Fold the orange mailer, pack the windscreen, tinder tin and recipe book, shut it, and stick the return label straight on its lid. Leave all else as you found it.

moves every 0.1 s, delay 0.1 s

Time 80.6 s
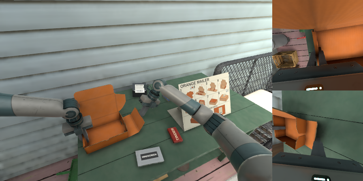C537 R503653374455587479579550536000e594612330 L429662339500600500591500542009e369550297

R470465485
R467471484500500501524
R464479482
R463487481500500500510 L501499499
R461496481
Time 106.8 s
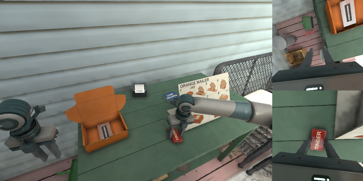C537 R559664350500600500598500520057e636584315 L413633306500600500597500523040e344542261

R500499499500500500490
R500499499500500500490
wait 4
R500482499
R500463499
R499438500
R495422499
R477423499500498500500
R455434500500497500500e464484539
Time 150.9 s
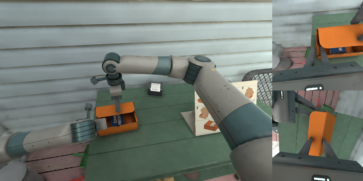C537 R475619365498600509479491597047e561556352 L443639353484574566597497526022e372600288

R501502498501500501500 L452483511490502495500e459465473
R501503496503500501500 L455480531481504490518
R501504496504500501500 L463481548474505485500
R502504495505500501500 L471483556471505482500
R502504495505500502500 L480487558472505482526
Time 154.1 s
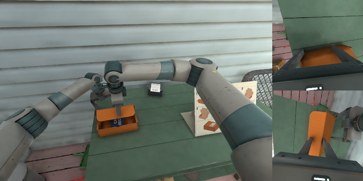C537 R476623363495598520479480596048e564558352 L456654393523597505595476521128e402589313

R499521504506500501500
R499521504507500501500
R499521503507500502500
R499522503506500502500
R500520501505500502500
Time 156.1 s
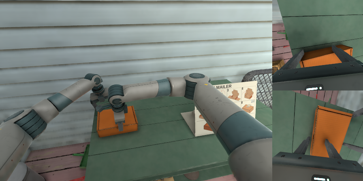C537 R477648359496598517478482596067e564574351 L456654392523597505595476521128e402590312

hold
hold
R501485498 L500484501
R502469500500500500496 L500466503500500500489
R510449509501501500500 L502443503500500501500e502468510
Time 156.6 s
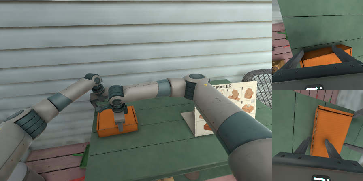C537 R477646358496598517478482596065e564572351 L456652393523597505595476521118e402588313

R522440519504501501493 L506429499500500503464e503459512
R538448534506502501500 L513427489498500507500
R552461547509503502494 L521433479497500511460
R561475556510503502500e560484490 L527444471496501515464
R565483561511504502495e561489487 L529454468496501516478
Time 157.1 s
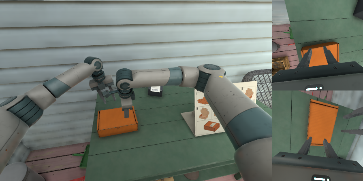C537 R488629369495597523481476595052e574563351 L459629391516599504596483522046e402576316

R566488564513504502500e560493484 L526464470497501514500
R565492565514505503495 L520473475497500511500
R564498567517505503500 L512483483498500507500
R562503568520506503495
R561508569522507504500
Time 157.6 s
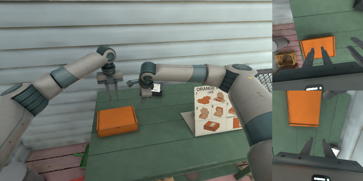C537 R514626396493590542488457590037e600561344 L468617381500600500598500521030e409566320

R560510571524508504495
R559511571525508504500e536522479
R557511569525507504500e531522480
R550509558522506504500e523519484
R539507545517505503500e516516488
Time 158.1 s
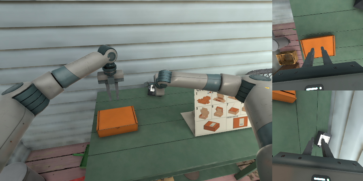C537 R536631423494574567499432574032e614569336 L468617381500600500598500521030e410566320

R524503528511503502500e508513493 L499499499
R512501514507502501497e504509496
hold
R500499501502500500500
hold
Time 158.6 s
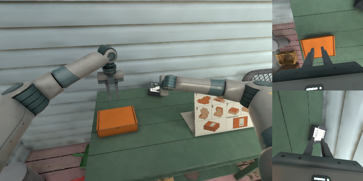C537 R542632430494566575503425567029e616572334 L468617381500600500598500521030e410566320

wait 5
R498498498
R497498498
hold
R498498499
hold
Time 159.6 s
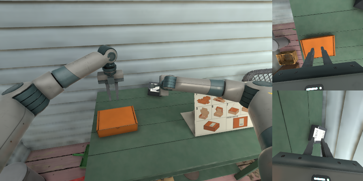C537 R542632430494566575502425566029e616572334 L468617381500600500598500521030e410566320

L499499498
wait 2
R499504499505500500500
R499510498511500500500
R500519497519500501500 L499499499
R499524497526500501500
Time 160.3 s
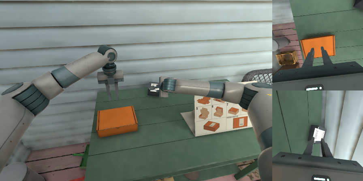C537 R542634430494560580503420560029e617576333 L468617381500600500598500521030e410566320

R498527498530500502500
R497527501531500502500
R496522510526500502500
R496515519518499501500e482533499
R497508524511499501500e481518505
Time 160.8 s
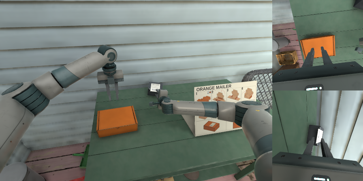C537 R541644432494530595505405530029e615595328 L467617381500600500598500521030e410566320

R497503523
R498501517502500500500
R498500511501500500471
R499498506
hold
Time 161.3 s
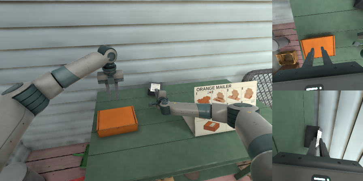C537 R540644439493524597505403525001e611596330 L467617381500600500598500521030e410566320

R500503501
hold
hold
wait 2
R500500500
R500495498
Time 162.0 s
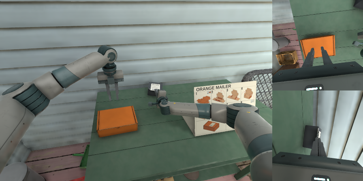C537 R541644440493523597505403524000e611597331 L468617381500600500598500521030e410566321

R500484496
R500472493
R500456490
R497449485e513474502
R482457471500497500500
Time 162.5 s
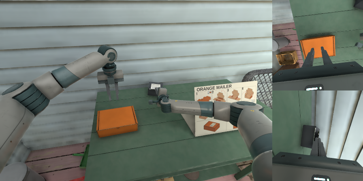C537 R541636438493525597505403525000e615591329 L468617381500600500598500521030e410566320

R464472454500494500500
R448486439500491500500
R441491432500490500500e491508503
R439493429500490500500e486510505
R438494428500490500500e481512508
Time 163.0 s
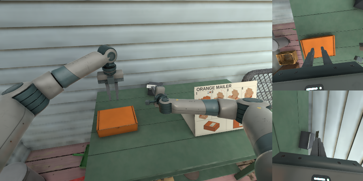C537 R526627420485525596503403526000e615590330 L467617381500600500598500521030e410566320

R437494427500489500500e476515509
R437495427500489500500e471518510
R437494428500489500500e466520511
R437494428500489500500e460522511
R438494428501489500500e455523511
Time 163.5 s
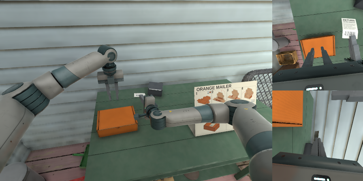C537 R503625393472526593499404526000e604596334 L468617381500600500598500521030e410566320

R438495427500489500500e450525510
R438496427501489500500e443526509
R439498431500490500500e441527507
R449506448500492500500e451525503
R463513468500494500500e467520499
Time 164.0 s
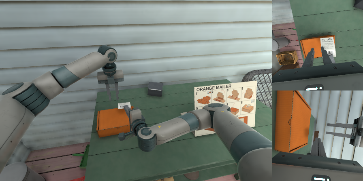C537 R480624367460525588495403526000e585606337 L468617381500600500598500521030e410566320

R478513485e482512498
hold
hold
hold
hold
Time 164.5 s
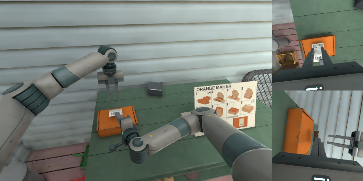C537 R473628361456525586494403525000e580610336 L468617381500600500598500521030e410566320

hold
hold
R500499499
R501499499
hold
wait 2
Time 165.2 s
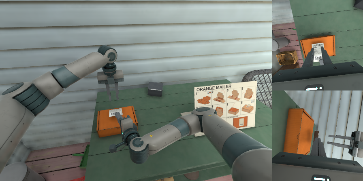C537 R473628361456525586494403525000e580610336 L468617381500600500598500521030e410566320

R501503499 L500507499
R501508499500501500500 L500515499
R501514500 L500526499
R501518500 L500534499
R501520500 L499539499
R501521499 L499541499
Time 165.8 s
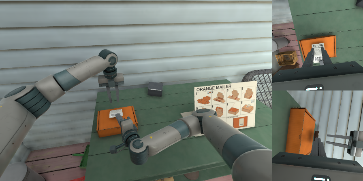C537 R474633362457525587495403526000e581612335 L468625381500600499598500521030e410571320

R501521499e501508495 L499542499e501522496
R500521498e501508495 L500541499501500500500
R500518499e500506496 L500535499
R500514498e500505496 L500528499
R500508499 L499521499
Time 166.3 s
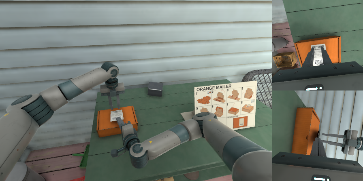C537 R474640362457525587495403526000e582615333 L468640381500600500598500521030e410579319

L499518499
L500514499
L500511499
L500508498
R500499499500500500512
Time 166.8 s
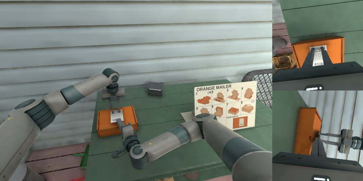C537 R474642362457525587495403526000e582616332 L468646381500600500598500521030e410582318

hold
hold
hold
R500500499
R502499494
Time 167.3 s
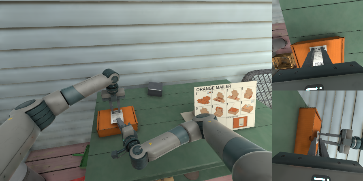C537 R474642362457525587495403526012e582616333 L468646382500600501598500521030e410582318

R505498488 L500503498
R510496477 L500497497
R515493468e505509492 L501491494
R521489457e507511490 L503490485
R522483450501500500508e503512490 L504492477
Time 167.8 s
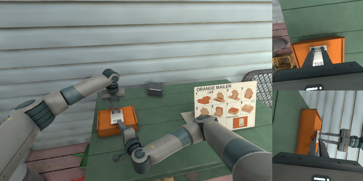C537 R477641355457526586495404526012e584618330 L468645381500600500598500521030e409581318

R510479456 L504502477
R495477467501501500510 L503511483
R484478482 L501513492
R481482490500501500500 L500508496
R486488495 L500498497
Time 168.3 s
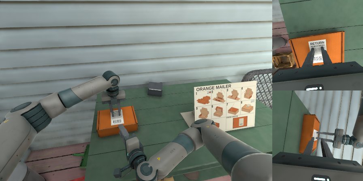C537 R478634342457525587495403525030e577622329 L469646375500600501598500521030e407584317

R492493497 L501492494
L502491485
L504492479
L504501479
L503510484
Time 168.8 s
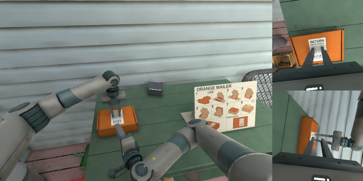C537 R476632341457525587495403526030e574622329 L470644371500600501598500521030e405584316

L501512491
L500508496
L500498496
L501492493
L503491484e496495500
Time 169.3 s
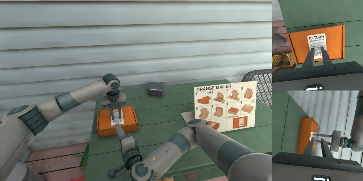C537 R476632341457525587495403525030e574623329 L470646369500600501598500521030e404586315

L505492478
L504502478
L503510484
L502512491
hold
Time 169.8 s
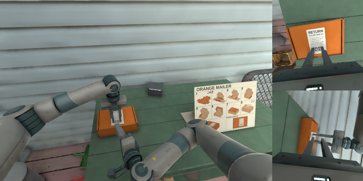C537 R476632341457525587495403525030e574622330 L472646362500600501598500521030e402586314

L500505498
hold
hold
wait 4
L500490498
L498475498
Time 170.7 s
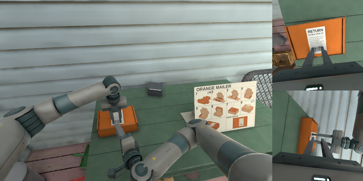C537 R476632342457525587495403525030e574622330 L472647362500600501598500521030e402586314

R500499500 L487457500
L472444503
L453445505e468461494
L440450508e459457488
R500500499 L431456510e455458483
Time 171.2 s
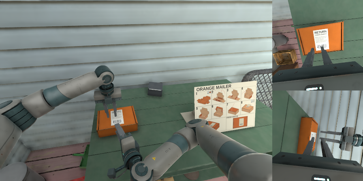C537 R476632342457525587495403525030e574622329 L461630364500600501598500521030e394575313

L429460510
L438466508
L451474506
L469483503
hold
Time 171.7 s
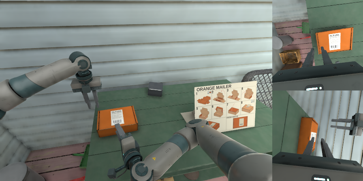C537 R476632342457525587495403525030e575622329 L439618367500600500598500521030e381566306

hold
hold
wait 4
L501500500
hold
hold
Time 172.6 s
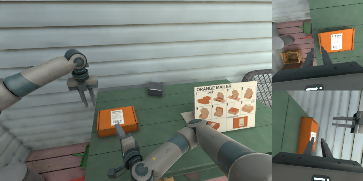C537 R476632341457525587495403525030e575622329 L438617367500600500598500521030e380565306

L501499499
hold
hold
hold
hold
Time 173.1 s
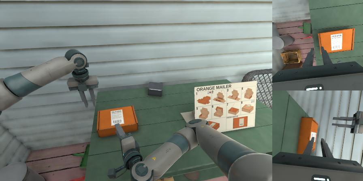C537 R476632341457525587495403525030e575622329 L438617367500600500598500521030e380565306

hold
hold
hold
hold
hold
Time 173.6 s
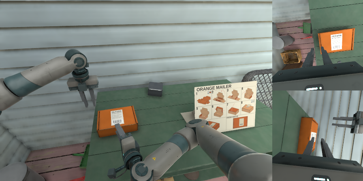C537 R476632341457525587495403525030e575622329 L438617367500600500598500521030e380565306

done
